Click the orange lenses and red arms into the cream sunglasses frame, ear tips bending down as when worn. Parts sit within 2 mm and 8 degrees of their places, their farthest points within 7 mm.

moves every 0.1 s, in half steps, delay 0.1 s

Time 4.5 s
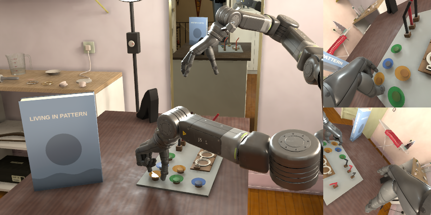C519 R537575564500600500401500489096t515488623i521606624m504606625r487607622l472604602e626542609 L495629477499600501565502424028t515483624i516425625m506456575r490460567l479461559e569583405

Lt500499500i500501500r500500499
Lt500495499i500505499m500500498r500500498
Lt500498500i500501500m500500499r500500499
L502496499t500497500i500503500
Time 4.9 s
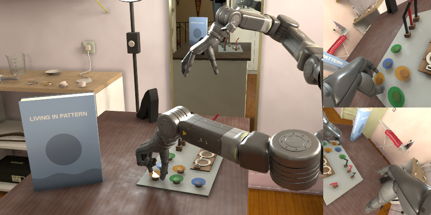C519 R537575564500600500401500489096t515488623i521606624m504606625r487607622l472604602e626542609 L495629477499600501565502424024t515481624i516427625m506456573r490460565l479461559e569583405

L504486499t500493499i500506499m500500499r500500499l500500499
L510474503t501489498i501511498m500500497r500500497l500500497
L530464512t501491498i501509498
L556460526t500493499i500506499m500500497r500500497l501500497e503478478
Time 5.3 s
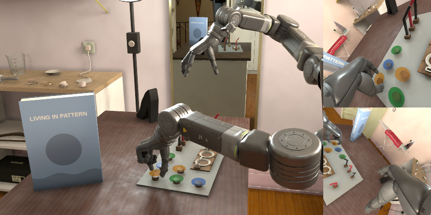C519 R537575564500600500401500489096t515488623i521606624m504606625r487607622l472604602e626542609 L497625478499600502565502424012t516473623i516435624m506456571r490460563l479460557e569582404

L583470540t499507501i499492501m500500502r500500502l500500502
L599482549i499491502m500501503r500500502
L585494541500500500500
L546498521m500500502r500500502l500500502
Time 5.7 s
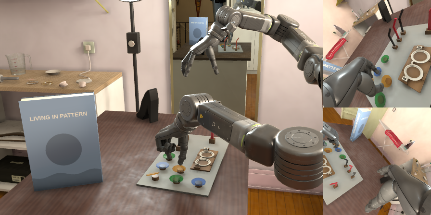C519 R537575564500600500401500489096t515488623i521606624m504606625r487607622l472604602e626542609 L513621486498600501565502424022t515479624i515427625m506457573r490460564l479461558e570580399

hold
hold
hold
L498500494500506500500t500502501i500499500
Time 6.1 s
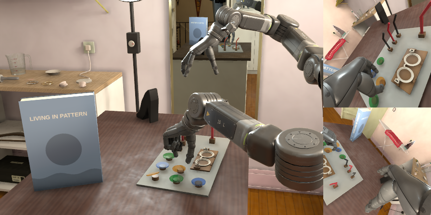C519 R537575564500600500401500489096t515488623i521606624m504606625r487607622l472604602e626542609 L515622487499600501565502424023t515480624i515426626m506457574r491460566l479461560e570580399

L495502491500514500500t500507501i500494500
L493506488500520500500t500506500
L493510488500522500500
L493516488500518500500
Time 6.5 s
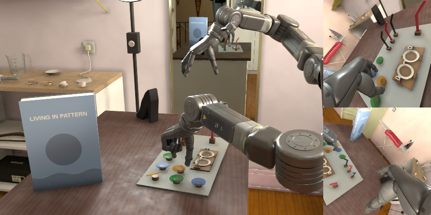C519 R537575564500600500401500489096t515488623i521606624m504606625r487607622l472604602e626542609 L514623485499600501557502418032t515485624i515421626m506457574r491460566l479461560e570581399

L495520491500512500500
L499522496
L501520497
L501516497501502502500
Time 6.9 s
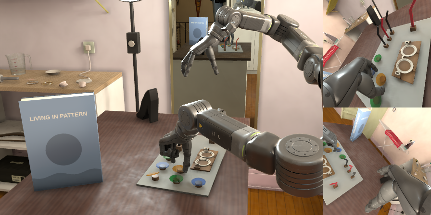C519 R537575564500600500401500489096t515488623i521606624m504606625r487607622l472604602e626542609 L513627484499600501552501415032t515486624i515421626m506457574r491460566l479461560e570584399

L501508497
L501502497500500500500
hold
L502498499
hold
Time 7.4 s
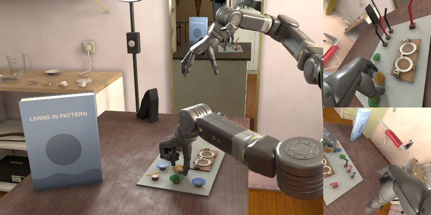C519 R537575564500600500401500489096t515488623i521606624m504606625r487607622l472604602e626542609 L513629484499600501552501414032t515486624i515421626m506457574r491460566l479461560e570585400

hold
Lt500494500i500505500
hold
Li500505500
Lt500496500i500504500l500500499
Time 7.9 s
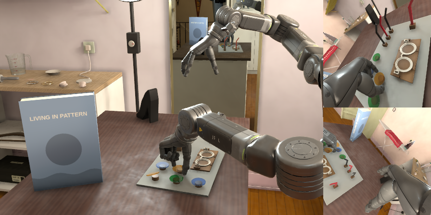C519 R537575564500600500401500489096t515488623i521606624m504606625r487607622l472604602e626542609 L512629484499600501552501414024t515481624i515426626m506457574r491460566l479461560e570585400

Lt500499500i500502500l500501500
Lt500498499i500504499
Lt501494499i501508499m500500498r500499498l500500498
Lt501491498i501510498m500500497r500500497l501500497
Lt501491499m500500497
L504494499i500508499m500500497r499500497l501499497
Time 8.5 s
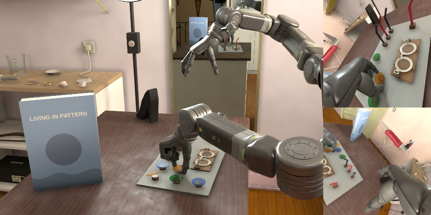C519 R537575564500600500401500489096t515488623i521606624m504606625r487607622l472604602e626542609 L512629484499600501552501414022t515480624i516428625m506457572r491460564l479461557e570585400

L504486499503498501500t500493499i500506499m500500497r499500497
L512472509503492501500t500494499i500505499m500500497r500500497l500500498
L525462523500486500500t500496499i500504499m500500497r500499498l500499498
L546464543500480500500t500497500i500503500m500499498l500499499
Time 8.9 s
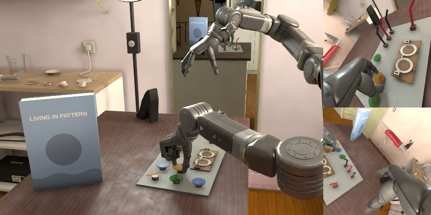C519 R537575564500600500401500489096t515488623i521606624m504606625r487607622l472604602e626542609 L514626485499600502555503416022t515480624i515428625m506457568r490460560l479461555e570583399

L563474562500476500500t500498500m500500501r500499500l500499501e490478525
L573486571500476500500i501503500m500500502r500500502l500500502e490484536
L574494575500476500500t500498500i501502500m500500503e488490549
L570502570500476500500r500500502l501501502
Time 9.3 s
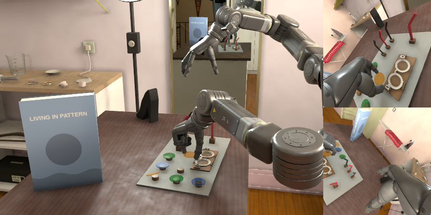C519 R537575564500600500401500489096t515488623i521606624m504606625r487607622l472604602e626542609 L525622497498600501566502425023t515480624i515428626m506457568r490459561l478460555e568580405

L563508562502478499500t500499500m500500502r500500502
L546512545502482499500m500500502l500501502
L529516526500488500500i500501500m500500502r500500502
L515514512500492500500l500500501
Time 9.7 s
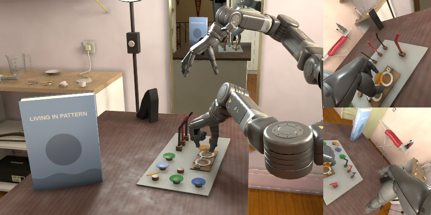C519 R537575564500600500401500489096t515488623i521606624m504606625r487607622l472604602e626542609 L536624509498600502576502435024t515481624i515427626m506456571r490459563l479461557e567582413

Li500501499m500500501
Lm500500501
hold
Lt500497500i500503500
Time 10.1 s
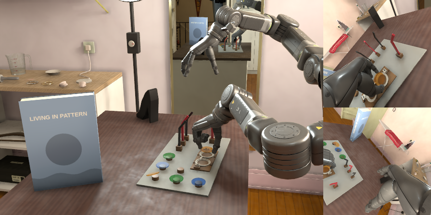C519 R537575564500600500401500489096t515488623i521606624m504606625r487607622l472604602e626542609 L537625509498600502578502437024t515481624i515427625m506456572r490459564l479461558e567582414

L502498499t501492499i501507499m500500499r500500499l500500499
L502504499499500503500m500500497r500500497l500500498
L500508500t500495499i500505499
L500510500499500503500t500496499i500504499m500500497r500500497l501499498
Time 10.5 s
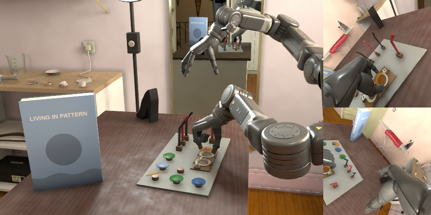C519 R537575564500600500401500489096t515488623i521606624m504606625r487607622l472604602e626542609 L537626510497600501578503437023t515480624i515428625m506456570r490459562l478461556e567583414

L501508497t500497500i500503500r500500499
Lt500498500i500502500m499500500
L501500497t500496500i500504500m500500501r500500501l500500501
Lt500497500i500503500
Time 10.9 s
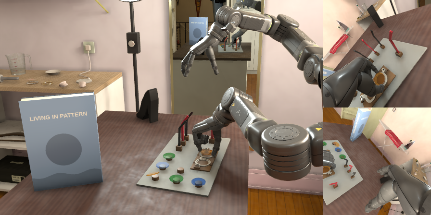C519 R537575564500600500401500489096t515488623i521606624m504606625r487607622l472604602e626542609 L536628510497600501578503437023t515480625i515427626m506456569r490459562l479460556e568584414

hold
Lt500498499i500502499m500500501r500500501
Lt500499500i500501500
L501500497t500499500i500500501m500500499r500500499
Lt500501500i500499500m500500499r500500499
Lt500502500i500499500
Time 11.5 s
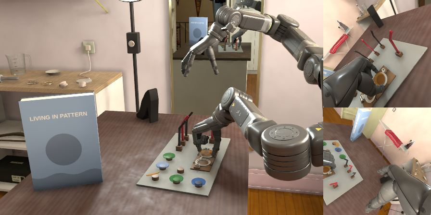C519 R537575564500600500401500489096t515488623i521606624m504606625r487607622l472604602e626542609 L536628510497600501578503437024t515481625i515426626m506457569r490459562l479460556e568584414

L502494499500498500500t500503500i500498499
L504484499498496501500t500504500i500497500
L498474494498488501500t500506500i500494500m500500502r500500502l500500501
L487466488498478501500t500504500m500500504l500500502
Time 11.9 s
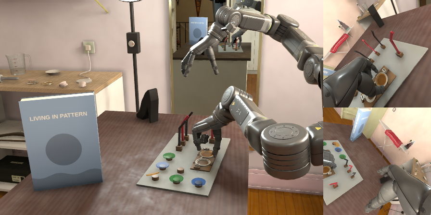C519 R537575564500600500401500489096t515488623i521606624m504606625r487607622l472604602e626542609 L536625509497600500581502441032t515486625i515421626m506457570r491459563l479460557e567582415

L468468478497470499500t500502500i500497500m500500504
L451476465497464499500m500500503r500500502e496476508
L439486454496460499500l500501501e498480505
L433492450496458499500r500500502e498484507
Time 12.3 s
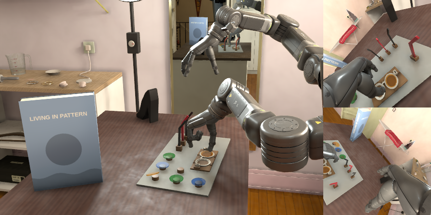C519 R537575564500600500401500489096t515488623i521606624m504606625r487607622l472604602e626542609 L528621503498600497591501459034t514487625i515420626m506457574r491459565l478460558e567578416

L433496450496458499500e498490511
L431496451496458499500l501500501e497490516
L430496449496458499500e498490518
L430496449496458499500
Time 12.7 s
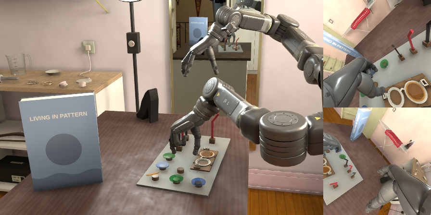C519 R537575564500600500401500489096t515488623i521606624m504606625r487607622l472604602e626542609 L514621494500600494599499487034t514487625i515420626m506457574r491459566l479461559e566576418

L430496449496458501500
L431496451496458501500
L433500452496458499500
L441508456496460499500
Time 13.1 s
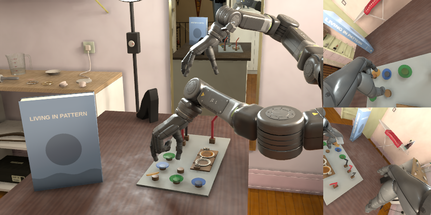C519 R537575564500600500401500489096t515488623i521606624m504606625r487607622l472604602e626542609 L500621484503600492599498515034t514487625i515420626m506457574r491459566l479461560e566575424

L455520463496462499500
L470532475496464501500
L484536487496470501500
L496530495496480501500
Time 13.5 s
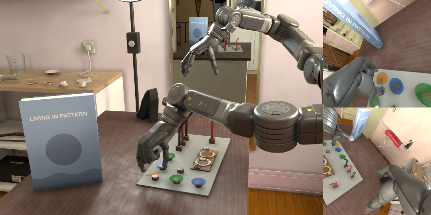C519 R537575564500600500401500489096t515488623i521606624m504606625r487607622l472604602e626542609 L493627479506599490592498539034t514487625i515420626m506457574r491459566l479461560e567577434

L501518497498488501500
hold
L501500497
hold
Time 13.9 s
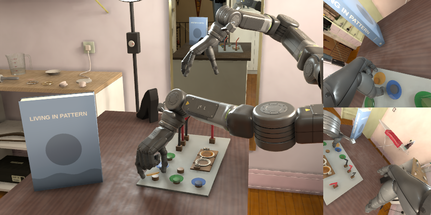C519 R537575564500600500401500489096t515488623i521606624m504606625r487607622l472604602e626542609 L493630479506599490590499544034t514487625i515420626m506457574r491459566l479461560e568578437

hold
L503498501499500503500t500497500i500503500
L503498501497502503500t500495500i500506500
L503498501
L502498499t500496500i500504500
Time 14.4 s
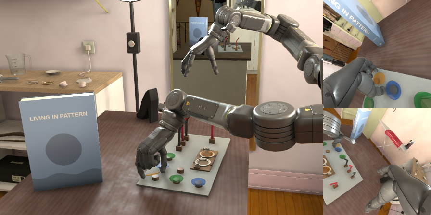C519 R537575564500600500401500489096t515488623i521606624m504606625r487607622l472604602e626542609 L493630479505599488590501543027t515483625i515425626m506457574r491459566l479461560e568578437

Lt501497499i501505499
Lt501492499i501509499m500500498r500500498l500500498
Lt500499500i500502500m500500501r500501500l500501500
Lt500495499i500505499m500500499
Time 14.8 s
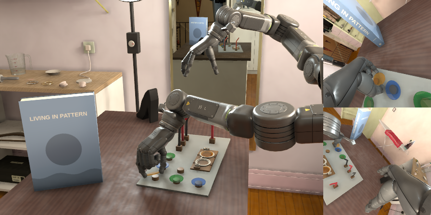C519 R537575564500600500401500489096t515488623i521606624m504606625r487607622l472604602e626542609 L492630479505599488590501543023t515480624i515428625m506457573r491459565l479461559e568578437

Lt501491499i501509498m500500497r499500497l500500498
L504492499503500501500t500495499i500506499l501500497
L504482499503502501500t500496500i500504500m500500497r500500497
L511470500507508502500t500498500i500502500m500500497r500499498l500499498e492484467
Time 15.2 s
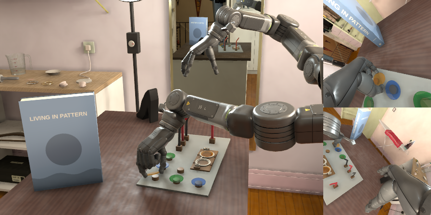C519 R537575564500600500401500489096t515488623i521606624m504606625r487607622l472604602e626542609 L493629479504599489590501543023t515480624i515428625m507457570r490460563l479461557e568578436

L525460504514516503500m500500499
L547462513521522505500t500499500i500501500r500499500l500499500
L571470521525526506500m500500502r500500501e496500408
L590482531527528505500t500499500m500500502r500500502l500500502e502508412
